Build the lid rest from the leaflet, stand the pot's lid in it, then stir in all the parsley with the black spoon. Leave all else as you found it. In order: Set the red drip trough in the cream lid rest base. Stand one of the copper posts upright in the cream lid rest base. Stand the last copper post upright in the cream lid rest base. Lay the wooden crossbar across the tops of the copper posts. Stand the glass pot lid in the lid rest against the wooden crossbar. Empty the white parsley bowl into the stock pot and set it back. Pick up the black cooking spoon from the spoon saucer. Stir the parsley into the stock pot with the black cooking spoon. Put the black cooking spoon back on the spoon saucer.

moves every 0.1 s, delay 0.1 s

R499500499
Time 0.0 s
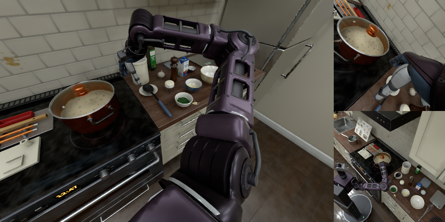C548 R465560352500600500422500562081t513490603i518589604m503590605r489590602l476588586e549529334

hold
Ri501500500r500491501l500498501
R500499499m501500500r500464495l502480506
Ri502500500m502500500r502446473l505455497
Rr502455456l506448474
Rl504465460
hold
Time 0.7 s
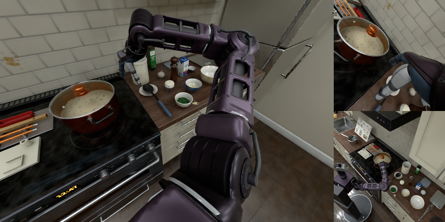C548 R465560352500600500422500562081t513490603i519589604m505590605r491537579l480545584e549529334

Rl500499486
Rr500500498l501500498
R499498499r500500498l500500498
R499492499l501500498e501493500
R500484498r500500498e501485500
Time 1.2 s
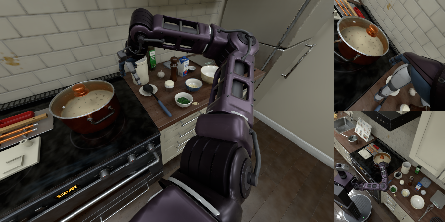C548 R465560352500600500422500562081t513489603i520589604m505590605r491533558l482532552e549528334

R500476498r500500498l500500499e501478500
R500472498e500476500
R499471499e500475500
R499473499e500476500
R500477499e501478500
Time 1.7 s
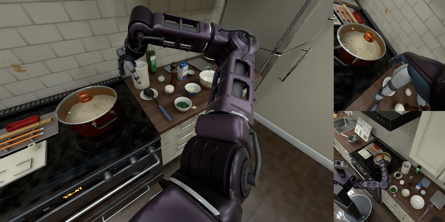C548 R465559352500600500422500562081t513489603i520589604m505590605r491533556l482532550e549529334

R500478499e501478500
R500476499e501477500
R499476499e501477500
R499477499e501478500
R499482499e502480500
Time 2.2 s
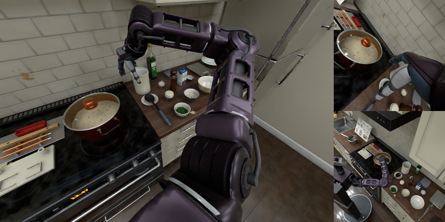C548 R465559352500600500422500562081t513489603i520589604m505590605r491533556l482532550e549527334

R500489499e502487500
R500496499
hold
hold
hold
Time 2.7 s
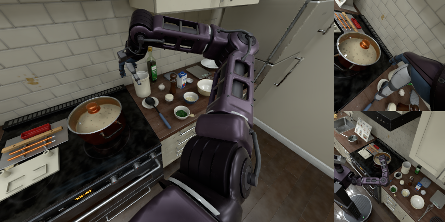C548 R465560352500600500422500562081t513489603i520589604m505590605r491533556l482532550e549529334

hold
B501503501
B505510504
B511522509
B516533514
B521544519
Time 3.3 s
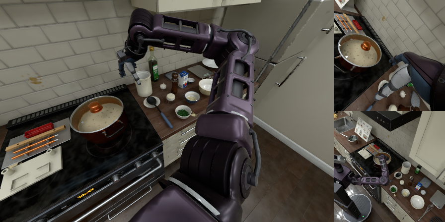C548 R464560351499600500422500562081t513489603i520589604m505590605r491533556l482532550e544529332

B524551522
B527558524
B527560525
B528560525
B527559525
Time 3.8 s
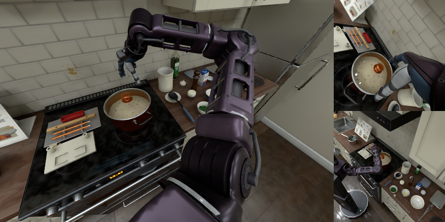C548 R465560352500600500422500562081t513489603i520589604m505590605r491533556l482532550e545529333

B526555523
B522547520
B518539516
B513528512
B508516507
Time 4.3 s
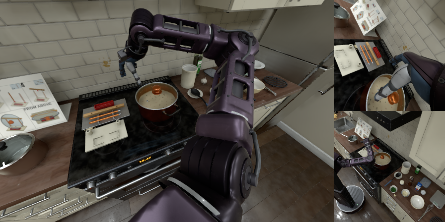C548 R465560352500600500422500562081t513489603i520589604m505590605r491533556l482532550e551529334

B504507503
B505507503
B512516507
B521527513
B527537517
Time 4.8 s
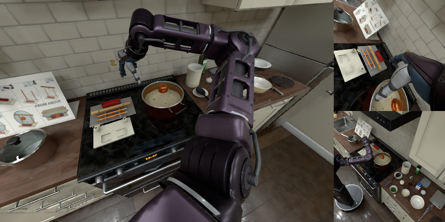C548 R464560352499600499422499562081t513489603i520589604m505590605r491533556l482532550e543529333

B532545520
B536551523
B539554524
B540555525
B539554524
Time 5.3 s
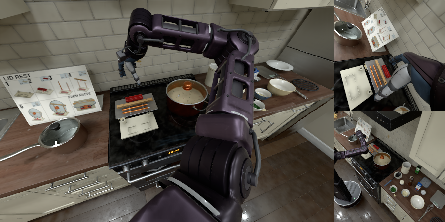C548 R464560352500600500422500562081t513489603i520589604m505590605r491533556l482532550e549529334

B536550523
B532545521
B527538518
B522530514
B515520509
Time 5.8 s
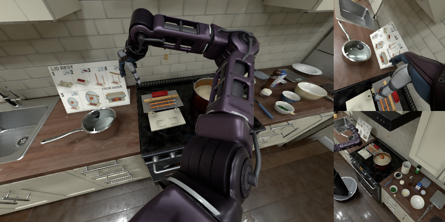C548 R465560352500600500422500562081t513489603i520589604m505590605r491533556l482532550e551529334

B507510504
hold
hold
hold
hold
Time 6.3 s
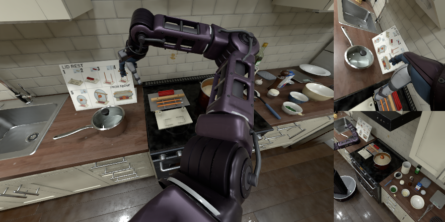C548 R465560352500600500422500562081t513489603i520589604m505590605r491533556l482532550e550529334

hold
hold
hold
hold
R500500498
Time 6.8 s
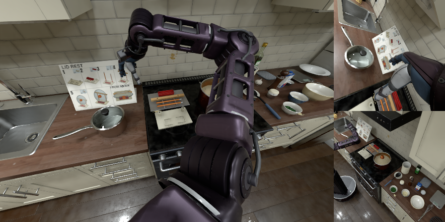C548 R465560352500600500422500562081t513489603i520589604m505590605r491533556l482532550e549529334

R497500496498501502500
R493502491493502504500
R490504485487504508500
R486505479480506512500
R483504474473508516500
